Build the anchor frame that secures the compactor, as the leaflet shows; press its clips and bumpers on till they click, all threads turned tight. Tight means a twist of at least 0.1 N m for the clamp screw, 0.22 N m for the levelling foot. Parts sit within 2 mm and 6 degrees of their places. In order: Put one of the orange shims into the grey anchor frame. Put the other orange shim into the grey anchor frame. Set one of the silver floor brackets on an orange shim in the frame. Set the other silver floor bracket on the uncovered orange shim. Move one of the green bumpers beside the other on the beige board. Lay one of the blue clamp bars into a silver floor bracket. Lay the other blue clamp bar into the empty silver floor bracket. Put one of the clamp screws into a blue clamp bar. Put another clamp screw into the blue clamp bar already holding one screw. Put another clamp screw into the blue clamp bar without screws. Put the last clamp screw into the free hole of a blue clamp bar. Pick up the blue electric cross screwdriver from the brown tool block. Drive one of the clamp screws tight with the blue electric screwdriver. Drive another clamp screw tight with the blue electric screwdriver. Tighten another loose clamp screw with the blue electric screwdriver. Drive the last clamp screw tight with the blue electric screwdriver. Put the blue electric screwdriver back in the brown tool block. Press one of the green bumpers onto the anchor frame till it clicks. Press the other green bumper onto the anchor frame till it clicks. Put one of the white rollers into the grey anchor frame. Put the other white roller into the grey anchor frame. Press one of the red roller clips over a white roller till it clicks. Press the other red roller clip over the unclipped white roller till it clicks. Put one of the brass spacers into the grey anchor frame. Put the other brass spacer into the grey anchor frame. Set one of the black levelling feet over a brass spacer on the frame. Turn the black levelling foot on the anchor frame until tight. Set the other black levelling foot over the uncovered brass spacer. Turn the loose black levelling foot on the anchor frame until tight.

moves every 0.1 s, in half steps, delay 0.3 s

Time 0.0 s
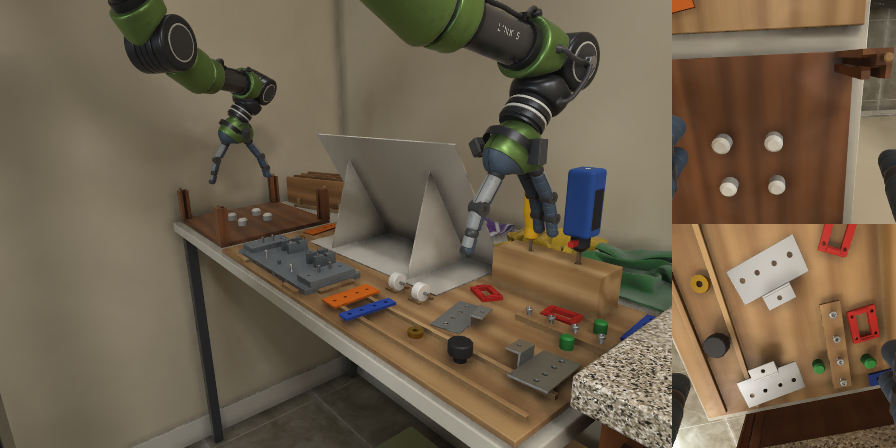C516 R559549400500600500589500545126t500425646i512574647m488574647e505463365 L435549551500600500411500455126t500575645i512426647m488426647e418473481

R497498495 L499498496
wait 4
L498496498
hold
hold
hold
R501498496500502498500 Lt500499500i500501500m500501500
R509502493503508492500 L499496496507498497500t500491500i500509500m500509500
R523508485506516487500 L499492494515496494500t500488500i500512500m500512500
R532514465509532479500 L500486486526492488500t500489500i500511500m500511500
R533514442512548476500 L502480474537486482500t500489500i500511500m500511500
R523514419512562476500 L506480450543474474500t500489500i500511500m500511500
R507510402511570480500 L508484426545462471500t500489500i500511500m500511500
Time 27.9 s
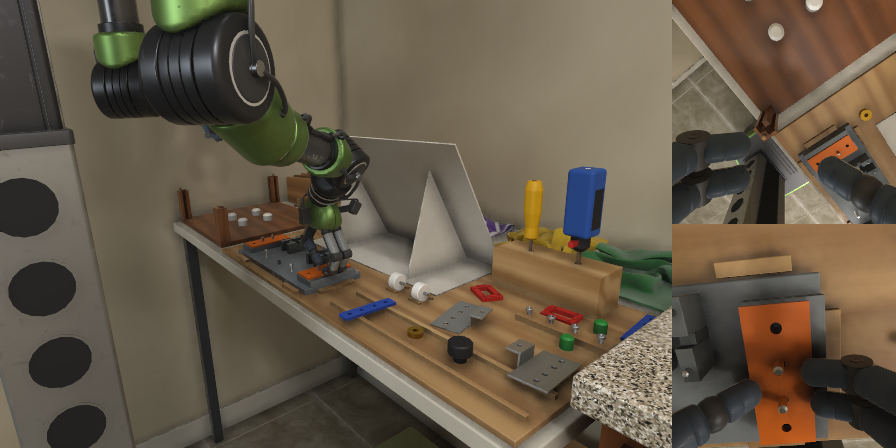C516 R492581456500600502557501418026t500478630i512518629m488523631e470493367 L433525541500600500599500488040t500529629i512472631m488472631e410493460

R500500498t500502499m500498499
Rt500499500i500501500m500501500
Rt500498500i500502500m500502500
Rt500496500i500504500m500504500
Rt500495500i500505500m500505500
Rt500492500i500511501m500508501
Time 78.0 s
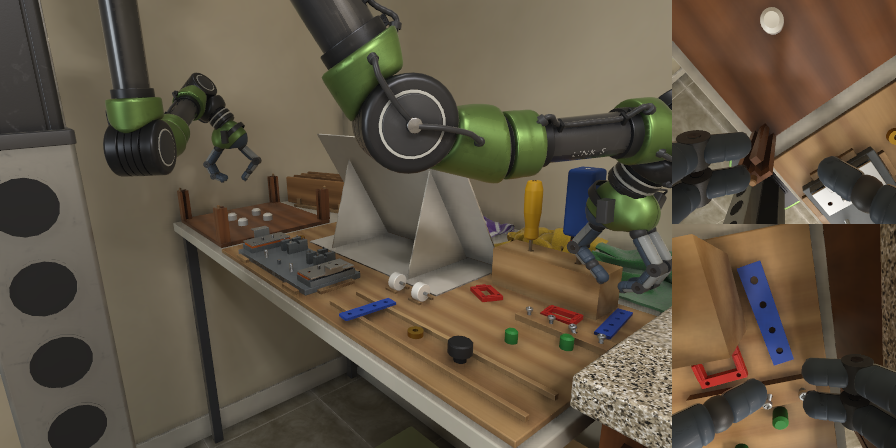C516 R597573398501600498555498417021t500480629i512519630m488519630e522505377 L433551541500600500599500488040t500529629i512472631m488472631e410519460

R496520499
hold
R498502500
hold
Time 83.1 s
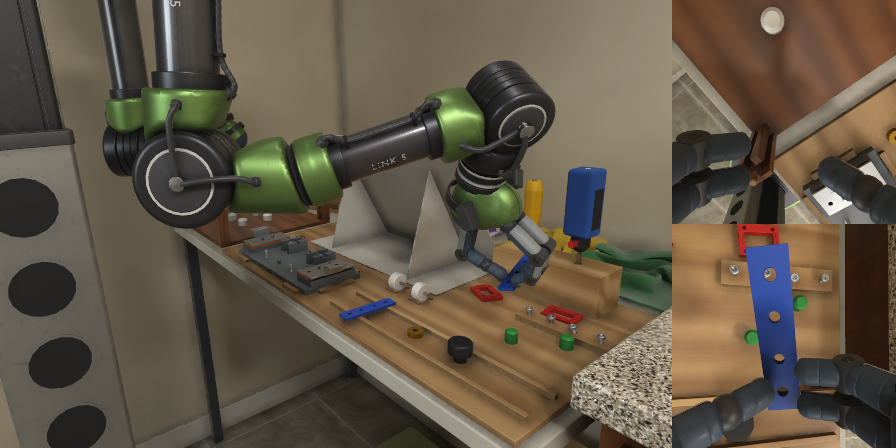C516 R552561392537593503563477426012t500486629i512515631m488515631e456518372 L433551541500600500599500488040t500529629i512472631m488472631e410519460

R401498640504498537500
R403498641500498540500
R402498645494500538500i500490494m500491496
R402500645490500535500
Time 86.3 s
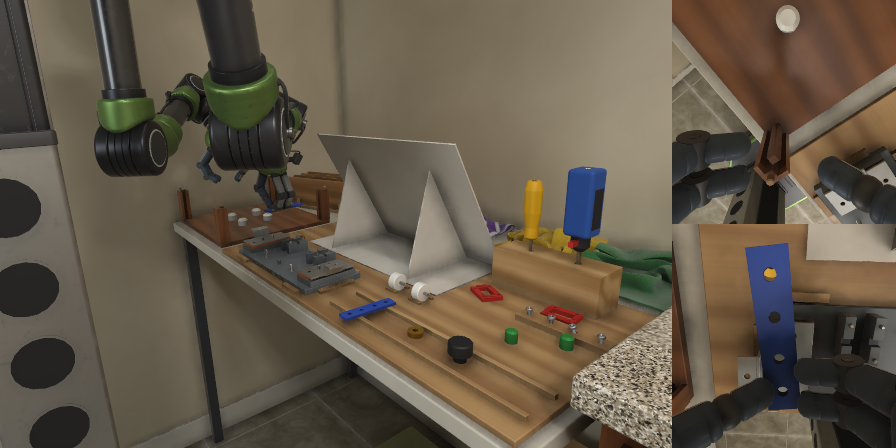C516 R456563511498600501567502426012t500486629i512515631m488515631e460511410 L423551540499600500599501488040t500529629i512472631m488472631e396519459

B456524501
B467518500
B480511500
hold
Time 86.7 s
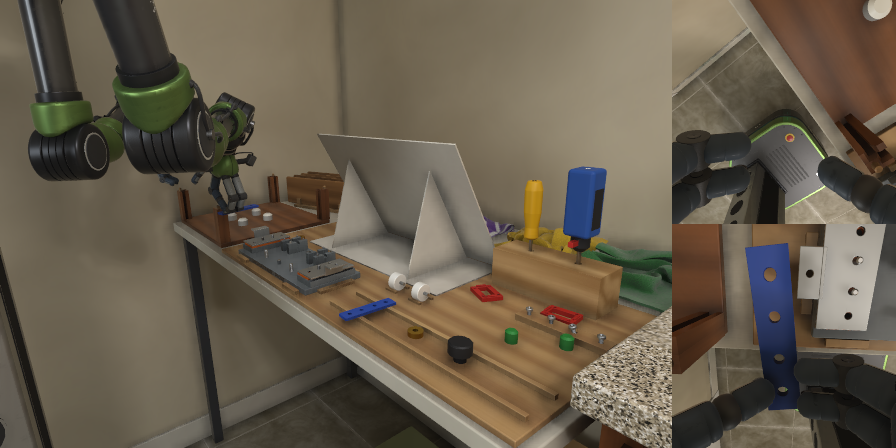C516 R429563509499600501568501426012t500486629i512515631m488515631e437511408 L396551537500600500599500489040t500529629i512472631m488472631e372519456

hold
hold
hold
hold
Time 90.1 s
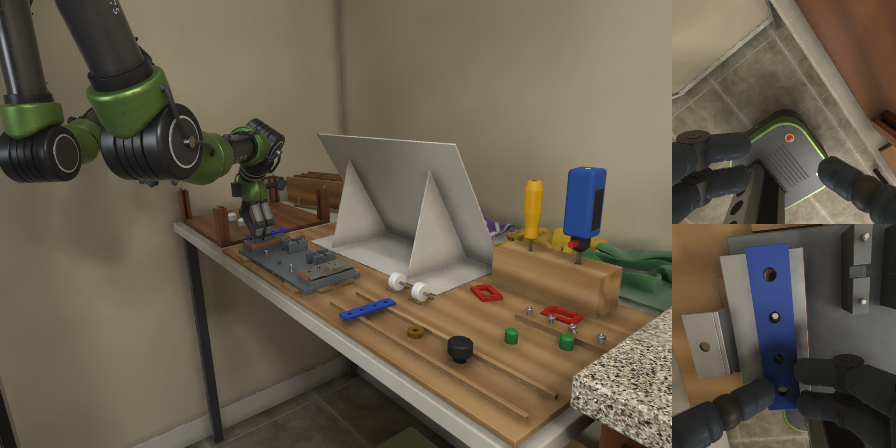C516 R451577502499600502557502418012t500486629i512515631m488515631e439512404 L389551536500600500599500489040t500529629i512472631m488472631e366519456

hold
hold
hold
hold
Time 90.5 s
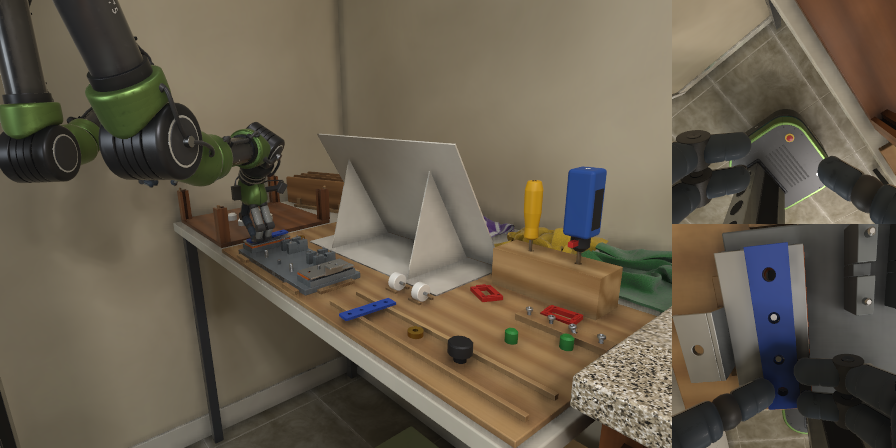C516 R451578502499600502557502418012t500486629i512515631m488515631e439512404 L389551536500600500599500489040t500529629i512472631m488472631e366519456

hold
hold
R500498498
R500500498
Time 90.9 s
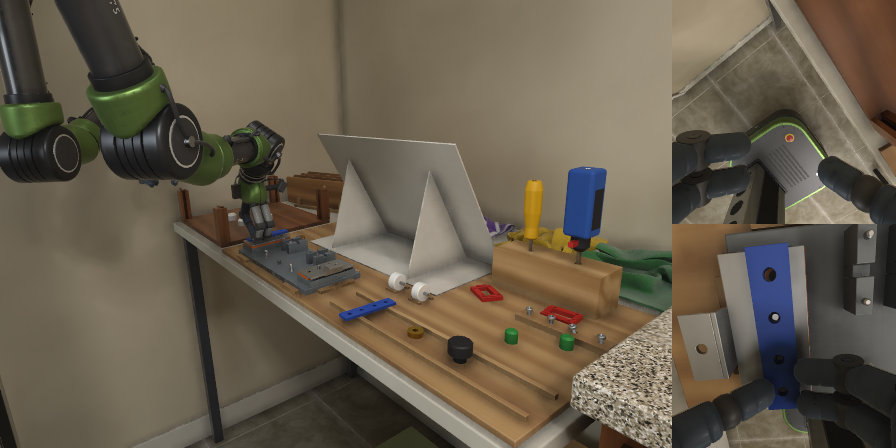C516 R451578502499600502557502418012t500486629i512515631m488515631e439512404 L389551536500600500599500489040t500529629i512472631m488472631e366519456

R498504498
R498506498
R500508498
R500510498
hold
R500508498
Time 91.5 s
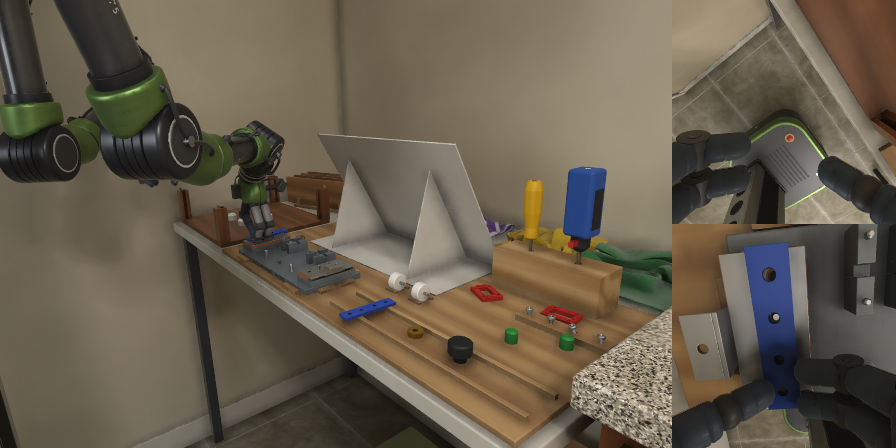C516 R451578502499600502557502418012t500486629i512515631m488515631e439512404 L389551536500600500599500489040t500529629i512472631m488472631e366519456

hold
hold
hold
hold
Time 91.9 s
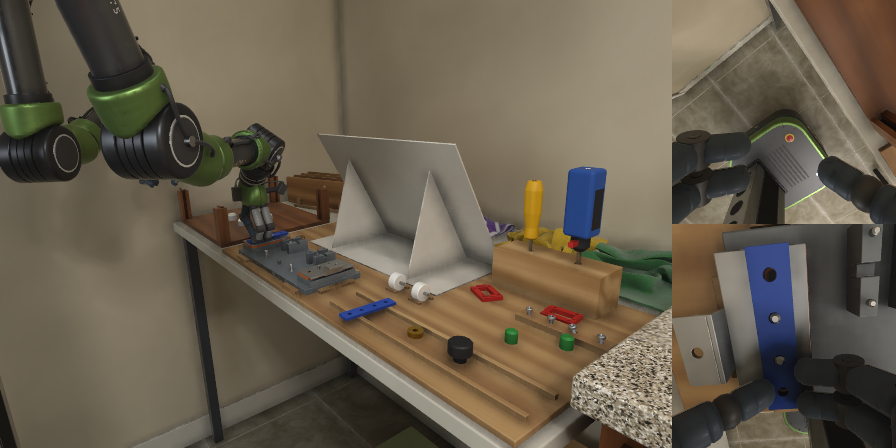C516 R451579502499600502557502418012t500486629i512515631m488515631e439512404 L389551537500600500599500489040t500529629i512472631m488472631e366519456

Rt500509495i500491495m500493497
Rt500503498i500496498m500497499
Rt500499500i500501500m500501500
Rt500498500i500502500m500502500
Rt500496500i500504500m500504500
Rt500496500i500503500
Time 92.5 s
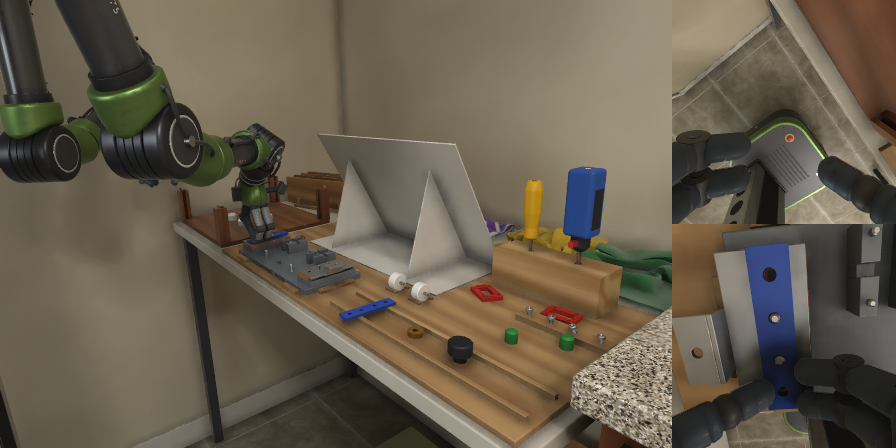C516 R451579502499600502557502418012t500485629i512515631m488515631e439512404 L389551536500600500599500489040t500529629i512472631m488472631e366519456

hold
Rm500501499
R501496496m500500499
R501476496500494502500
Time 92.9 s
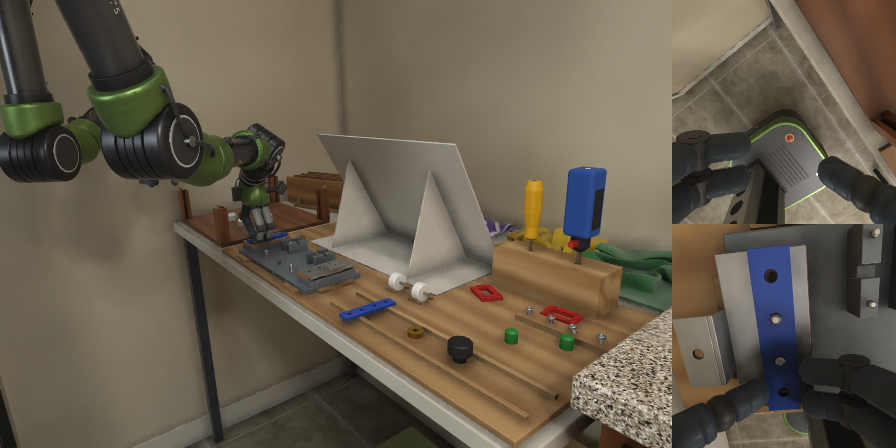C516 R451579502499600502557502418020t500481629i512518631m488518631e439512404 L389551536500600500599500489040t500529629i512472631m488472631e366519456

R503454492500486502500
R523442471500462500500
R546448442500438498500
R565464419505420497500
R573480408509412495500
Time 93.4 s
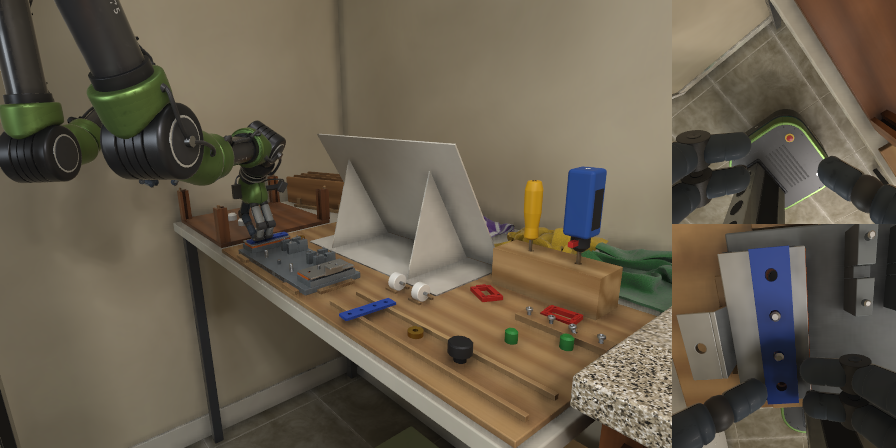C516 R452574501498600502562502422020t500481629i512518631m488518631e440512404 L389551536500600500599500489040t500529629i512472631m488472631e366519456

R571492408516412486500
R564498413526416478500
R557500418532420467500
R553500421533424461500
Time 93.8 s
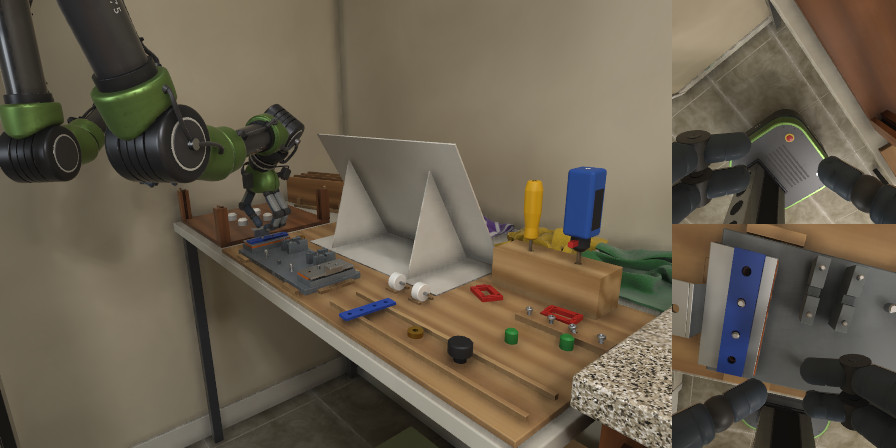C516 R461570491500600504587502451020t500481629i512518631m488518631e443513399 L389551536500600500599500489040t500529629i512472631m488472631e366519456

R553500423530424454500
R555500424522424451500
R557500424512424451500
R557500422502422452500
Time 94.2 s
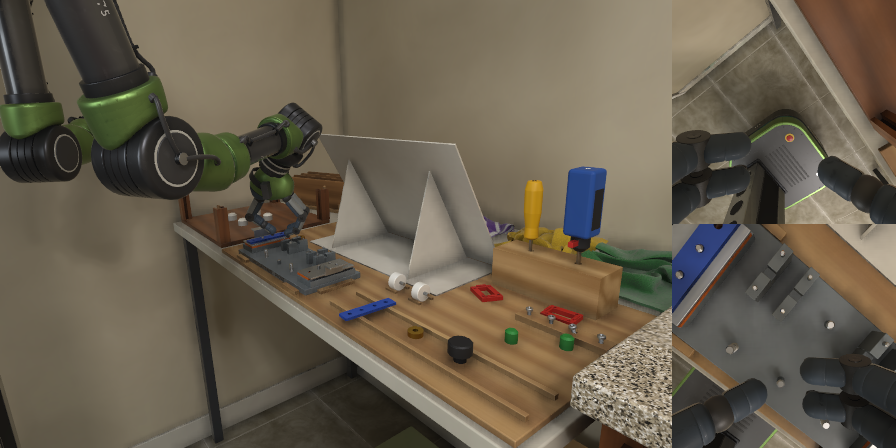C516 R472570477513596526599487497020t500481629i512518631m488518631e440517387 L389551536500600500599500489040t500529629i512472631m488472631e366519456

R559500422491420454500
R561500421483420455500
R563500421477420456500
R563500421472420457500
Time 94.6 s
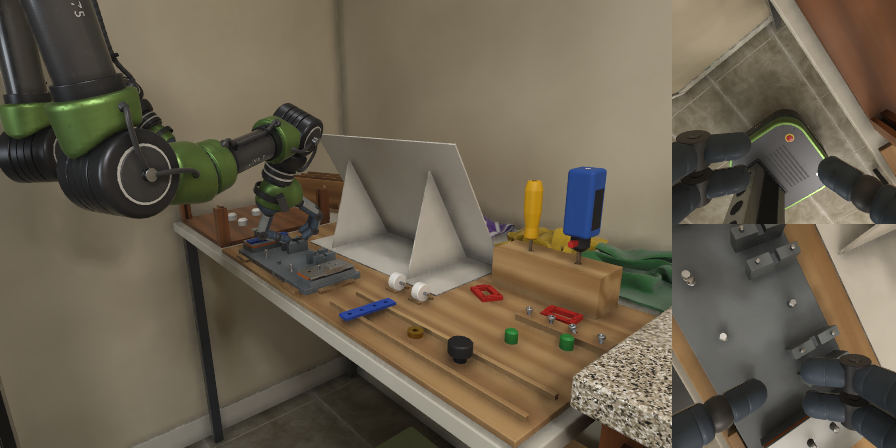C516 R481570467523590538589465530020t500481629i512518631m488518631e436519379 L389551536500600500599500489040t500529629i512472631m488472631e366519456

R563500419470420459500
R565500419468420460500
R566498417465422462500
R568498418463422464500
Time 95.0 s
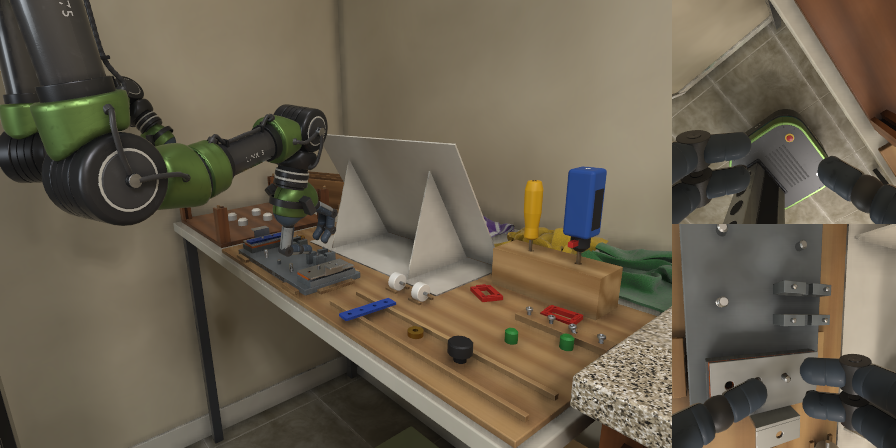C516 R491570455527588539557453567020t500481629i512518631m488518631e434519375 L389551536500600500599500489040t500529629i512472631m488472631e366519456

R568498416458422471500
R570498418454422481500
R569500424448426496500
R564506431444432511500
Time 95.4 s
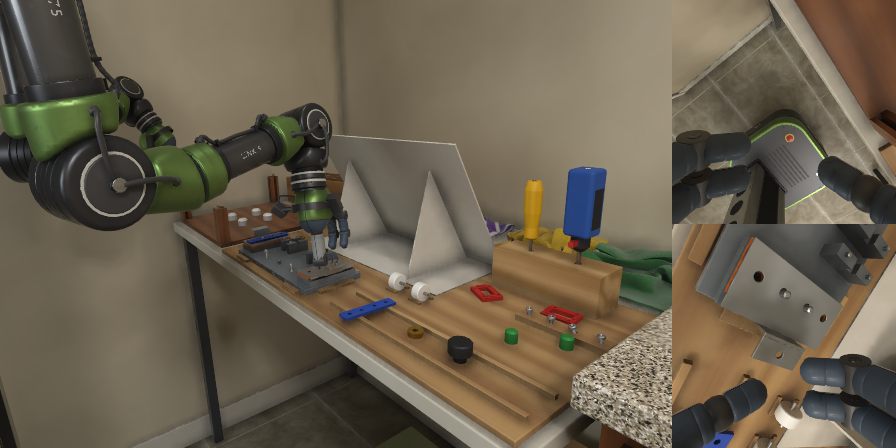C516 R501570442529589535513460591020t500481629i512518631m488518631e432519372 L389551536500600500599500489040t500529629i512472631m488472631e366519456

R558518442441438525500
R548532451444442534500
R534542465459452530500
R520548479473464520500
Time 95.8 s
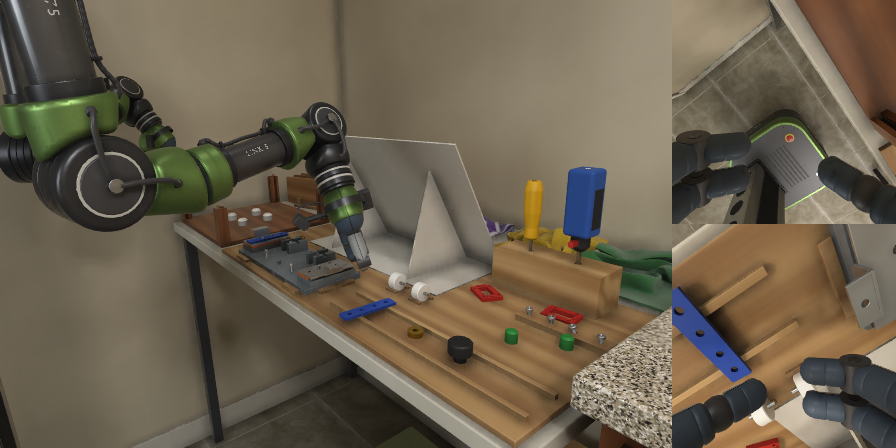C516 R512571430519596520475486596020t500481629i512518631m488518631e437519376 L389551536500600500599500489040t500529629i512472631m488472631e366519456

R506538489
R499522496495490503500
hold
hold
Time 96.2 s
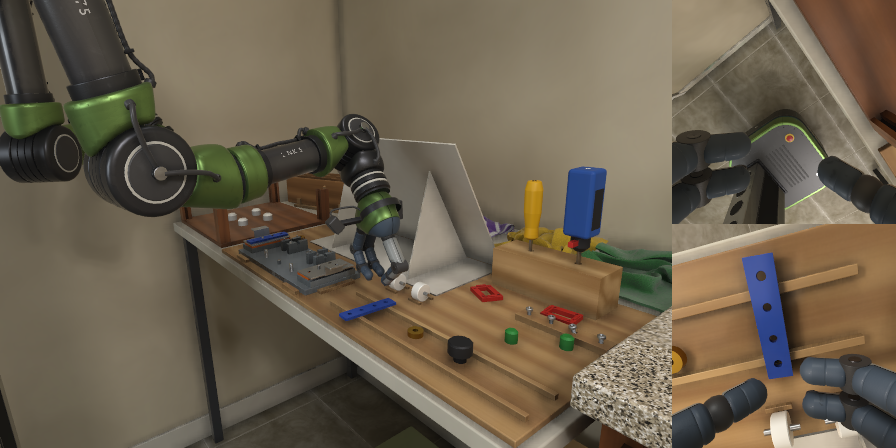C516 R517577425501600500452501588020t500481629i512518631m488518631e444517382 L389551536500600500599500489040t500529629i512472631m488472631e366519456

R500500500500500500500
hold
hold
R501514496
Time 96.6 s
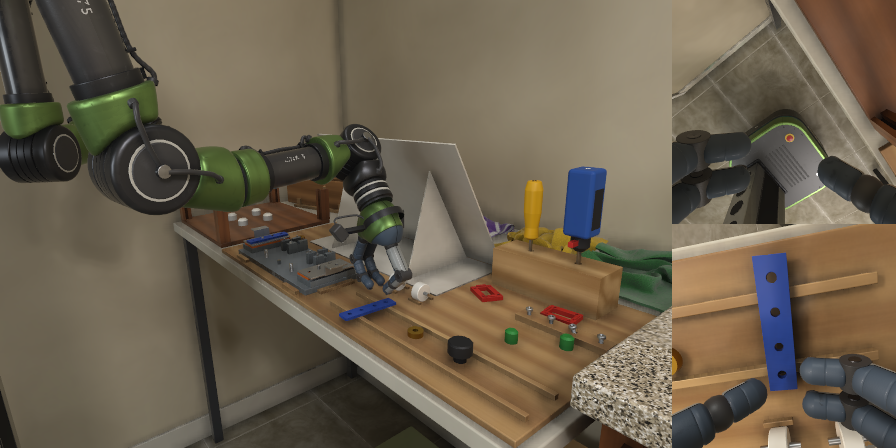C516 R517579425501600499450501586020t500481629i512518631m488518631e444517382 L389551536500600500599500489040t500529629i512472631m488472631e366519456

R501528496498500502500
R501536494
R501532496
hold
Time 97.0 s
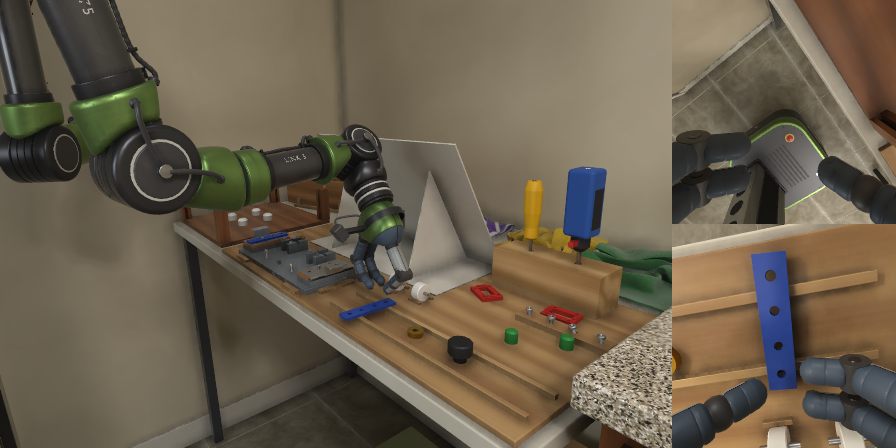C516 R517580425501600499450502586020t500481629i512518631m488518631e444517382 L389551536500600500599500489040t500529629i512472631m488472631e366519456

R498510498
hold
hold
hold
